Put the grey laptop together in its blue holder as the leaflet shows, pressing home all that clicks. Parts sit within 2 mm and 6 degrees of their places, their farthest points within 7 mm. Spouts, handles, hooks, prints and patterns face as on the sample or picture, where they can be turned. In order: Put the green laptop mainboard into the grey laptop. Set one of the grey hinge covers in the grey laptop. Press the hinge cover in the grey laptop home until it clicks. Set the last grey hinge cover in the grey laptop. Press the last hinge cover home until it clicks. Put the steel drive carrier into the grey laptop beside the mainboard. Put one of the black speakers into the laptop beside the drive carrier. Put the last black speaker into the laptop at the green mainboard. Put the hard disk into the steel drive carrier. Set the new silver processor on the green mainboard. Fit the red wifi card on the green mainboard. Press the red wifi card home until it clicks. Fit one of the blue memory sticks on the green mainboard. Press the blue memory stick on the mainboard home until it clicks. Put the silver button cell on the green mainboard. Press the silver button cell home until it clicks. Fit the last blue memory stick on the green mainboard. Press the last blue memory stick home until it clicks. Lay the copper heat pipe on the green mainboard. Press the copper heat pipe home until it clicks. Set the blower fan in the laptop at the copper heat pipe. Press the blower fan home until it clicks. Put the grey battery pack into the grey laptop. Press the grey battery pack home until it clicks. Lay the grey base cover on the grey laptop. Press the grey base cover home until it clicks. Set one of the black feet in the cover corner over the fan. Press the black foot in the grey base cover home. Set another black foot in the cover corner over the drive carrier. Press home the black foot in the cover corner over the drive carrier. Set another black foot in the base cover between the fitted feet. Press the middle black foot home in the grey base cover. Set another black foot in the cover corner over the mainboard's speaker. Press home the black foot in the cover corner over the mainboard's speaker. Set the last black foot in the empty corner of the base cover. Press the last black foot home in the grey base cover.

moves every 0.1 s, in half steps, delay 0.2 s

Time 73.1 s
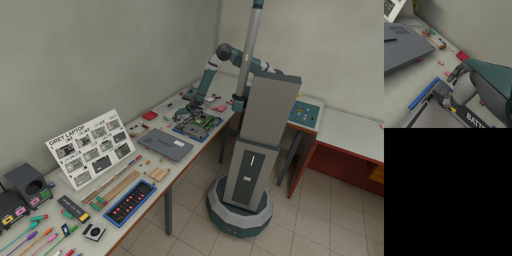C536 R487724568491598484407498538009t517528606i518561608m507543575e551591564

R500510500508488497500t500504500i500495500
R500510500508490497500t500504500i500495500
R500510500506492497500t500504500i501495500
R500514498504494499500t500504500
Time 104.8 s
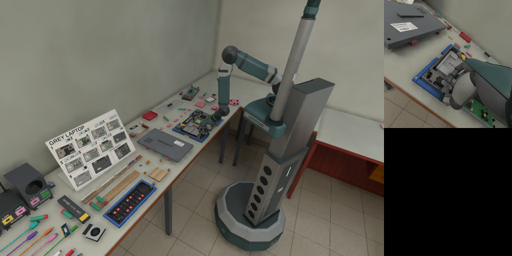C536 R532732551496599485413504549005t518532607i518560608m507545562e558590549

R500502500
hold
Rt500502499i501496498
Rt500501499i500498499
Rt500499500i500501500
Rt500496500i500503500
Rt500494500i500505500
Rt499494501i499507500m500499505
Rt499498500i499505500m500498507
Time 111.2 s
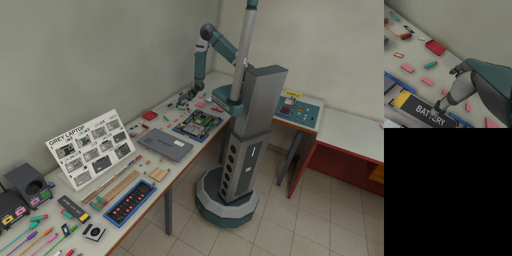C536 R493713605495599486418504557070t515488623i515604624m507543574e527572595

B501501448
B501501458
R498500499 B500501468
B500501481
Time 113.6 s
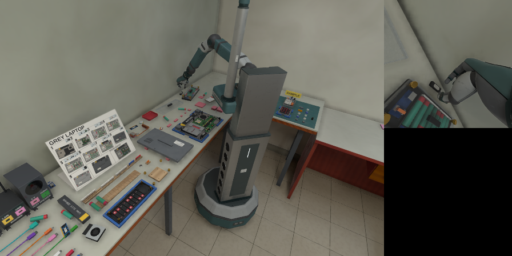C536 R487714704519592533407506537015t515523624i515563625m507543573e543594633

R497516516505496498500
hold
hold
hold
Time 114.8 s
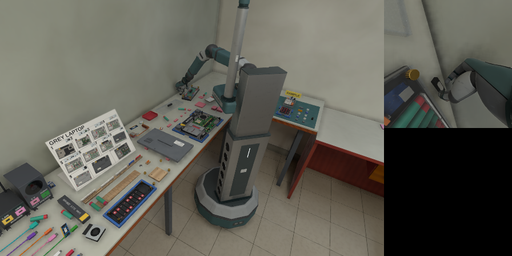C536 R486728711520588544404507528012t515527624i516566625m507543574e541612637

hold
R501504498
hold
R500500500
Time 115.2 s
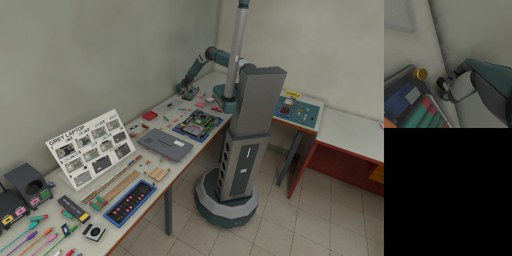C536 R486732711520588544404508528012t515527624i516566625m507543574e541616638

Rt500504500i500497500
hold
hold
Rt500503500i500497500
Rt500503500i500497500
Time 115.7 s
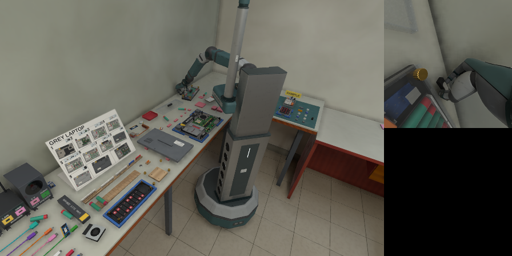C536 R486732711520588544404508528009t515530624i516564625m507543574e541616638

Rt500503500i500497500
Rt500501500i500499500
Rt500506498i501494498m500500498
Rt501511496i502489496m500500497
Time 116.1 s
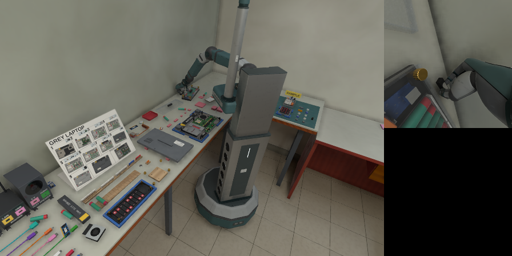C536 R486732711520588544404508528006t515532624i516562625m507543574e541616638

Rt501511496i502489496m500500497
Rt501512497i502489497m500500497
Rm500500497
Rm500500497
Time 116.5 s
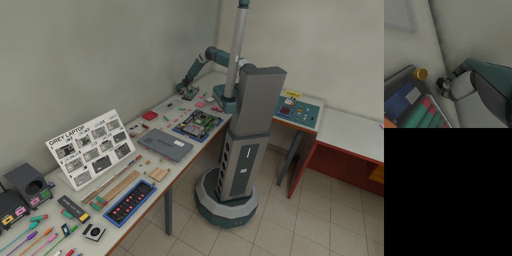C536 R486732711520588544404508528004t516533624i516560625m507543571e541616638

Rm500500497
hold
R500498500i501488496m500500497
R500492500
R500484500m500500497
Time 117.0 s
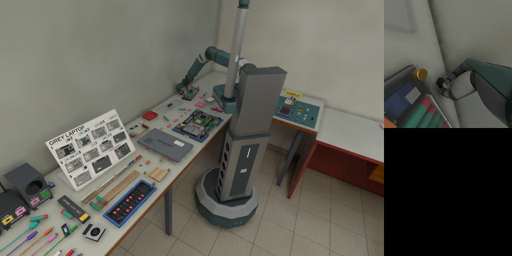C536 R486732711520588544404508528003t516534624i517561625m507543567e541616638

R500470500
R500456500
R500432500m500501499
R502416501500500500500
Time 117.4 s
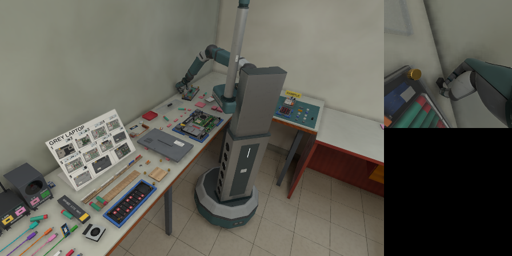C536 R485727711520588544404508528003t516533624i516561625m507543564e541612637

R502424501
R502448501
R500474500
R500490500
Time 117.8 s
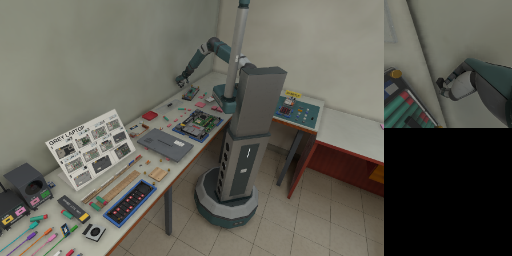C536 R486712711519588544404507528004t516533624i516561625m507544563e542600635

hold
hold
hold
B496500499
B488500497
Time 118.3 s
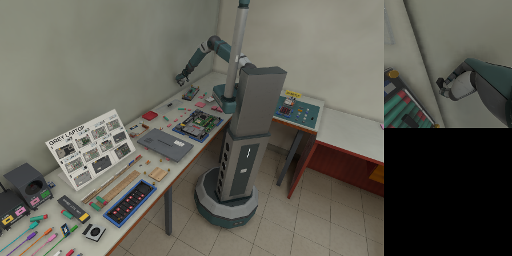C536 R486710710520588544404508528004t516533624i516561625m507544563e543597635

B479500494
B471500492
R501498498 B464500491
B457500489
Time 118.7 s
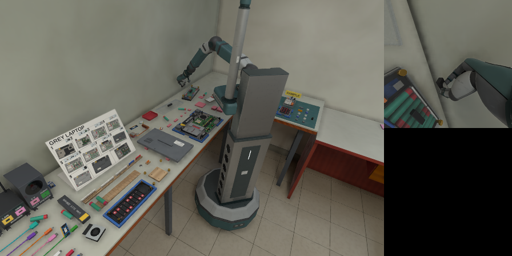C536 R489710706520588543405508529004t516533624i516561625m507544563e545597631

B450500486
B444501483
B439501481
B434501481
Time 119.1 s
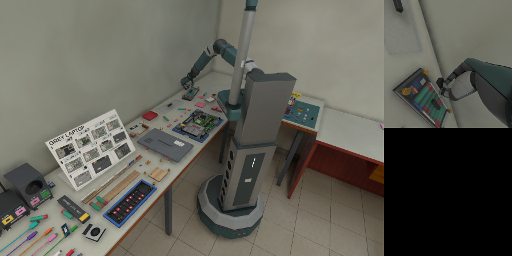C536 R499710692522588543406508532004t516533624i516561625m507544563e552597616

B431501481
R503498499 B429501479
B428501479
B427501478
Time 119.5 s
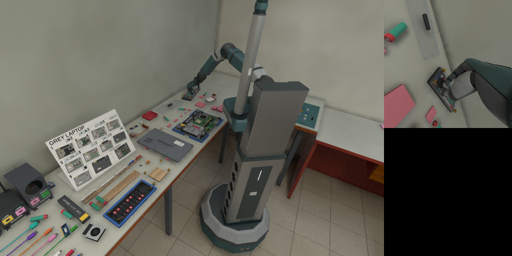C536 R514710670524588541408508538004t516533624i516561625m507544563e561597591

B428502478
B430502479
B433501481
R498502499 B436501483
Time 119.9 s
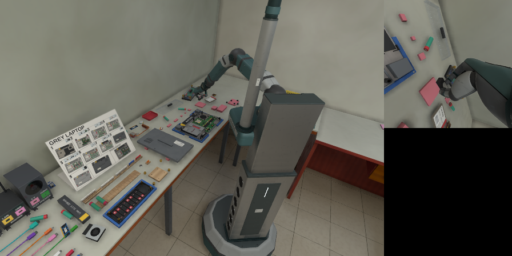C536 R529710645527588540411508544004t516533624i516561625m507544563e571597564

B441501483
R500500502 B446501484
B453501486
B460501488
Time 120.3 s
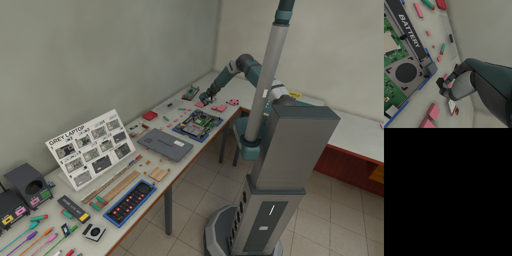C536 R539710622529588538413508549004t516533624i516561625m507544563e577597539

B467500491
B475500494
B484500495
B492500497
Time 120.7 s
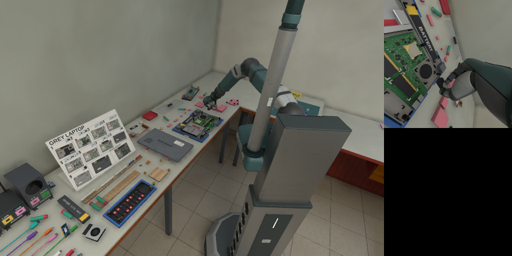C536 R545710608530588537414508551004t516533624i516561625m507544563e581597522

hold
hold
hold
hold
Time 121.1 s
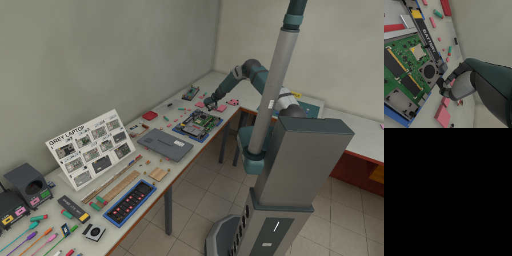C536 R546710606530588537415508552004t516533624i516561625m507544563e581597518

R513500484
R528504469500502500500
R545512453500504500500
R552524446498506500500
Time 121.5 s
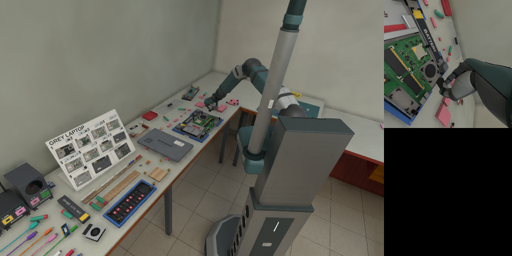C536 R547710604531588537415508552004t516533624i516561625m507544563e582596518

R545542453498506500500
R530554467
R515552482
R507538493
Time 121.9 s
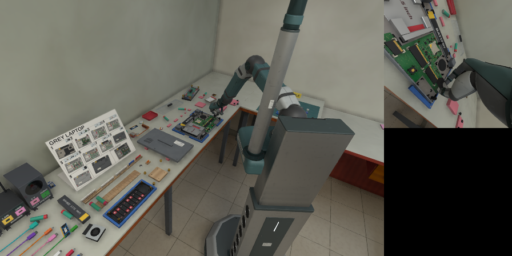C536 R557717594532588535417508555004t516533624i516561625m507544563e584592517

R502520498
hold
hold
hold
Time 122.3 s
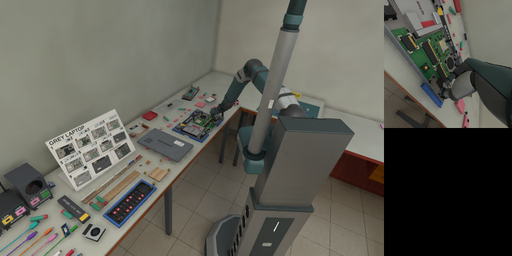C536 R558723592532588535417508555004t516533624i516561625m507544563e584597519

R500512500
R500522500
R500522500
R500516500
R500512500
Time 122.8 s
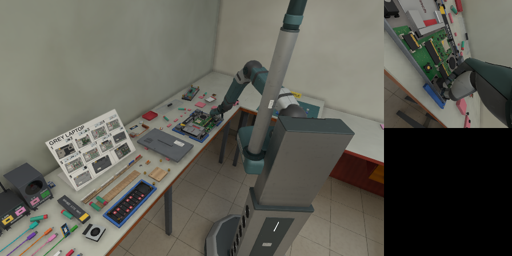C536 R558726592532588535417508555004t516533624i516561625m507544563e584599520

R500512500
hold
hold
hold
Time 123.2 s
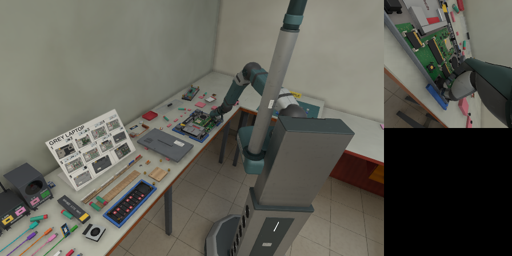C536 R558729593532588535417508555004t515533624i516560625m507544563e584602520

R502502500
R502502502
R502502502
hold
R500500498
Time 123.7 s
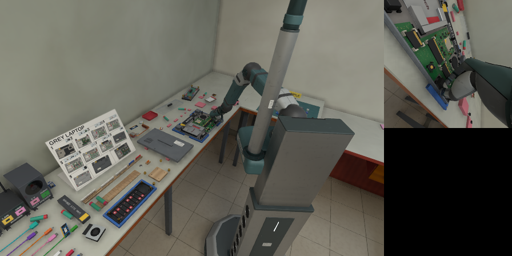C536 R558729593532588535417508555004t515533624i516560625m507544563e584602520

R499500496
R499500496
R499500496
R498500498
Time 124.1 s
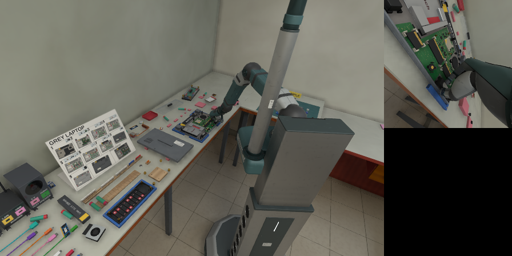C536 R558729593532588535417508555004t515533624i516561625m507544563e584602520

R498500502
hold
hold
R502500500
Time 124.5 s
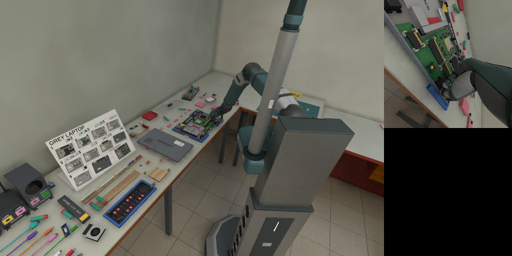C536 R558729593532588535417508555004t515533624i516560625m507544563e583602520

R504500499
R507500497
hold
hold
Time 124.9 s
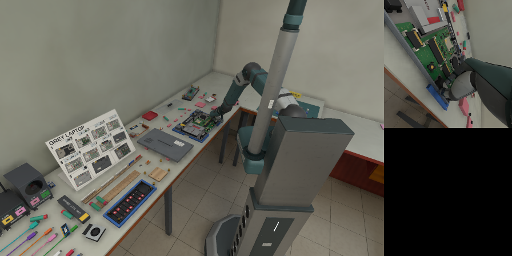C536 R558729593532588535417508555004t515533624i516560625m507544563e584602520

R502502502
R500502502
hold
hold
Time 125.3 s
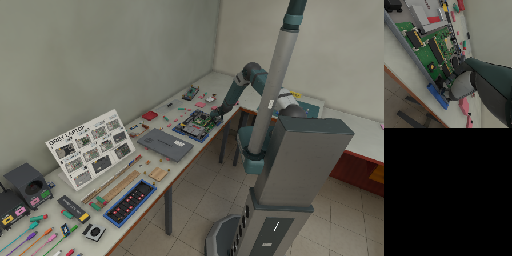C536 R558729593532588535417508555004t515533624i516560625m507544563e584602520

Rt501506498i501494498
R498500500t500501500i500500501
Rt500498500i500502500
Rt500497500i500504500
hold
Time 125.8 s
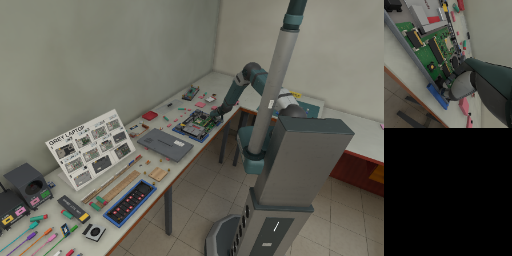C536 R558729593532588535417508555005t515532624i516561625m507544563e584602520

hold
Ri500503501
Ri499503501
Ri499504501
